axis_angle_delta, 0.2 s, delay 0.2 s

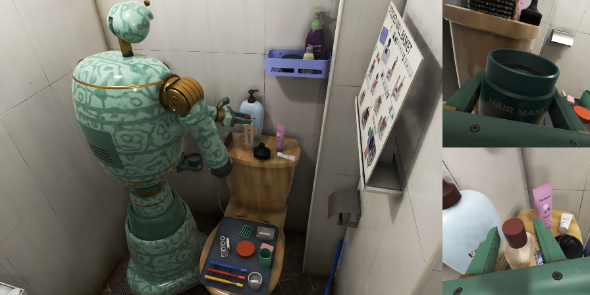R 436 -256 477, 69 -64 -34, -68 -73 0, 45. L 287 -42 238, 46 -89 0, -89 -46 -1, 76. Base. Camera -608 -885 1228, 64 49 -60, 56 -83 -7

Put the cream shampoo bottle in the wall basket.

right position: 0.7 -0.6 -0.2; rotation: 0.75 -0.24 0.62 0.2
left position: 0.0 0.0 0.0; rotation: -0.37 -0.73 -0.58 0.2; gripper: 6.6
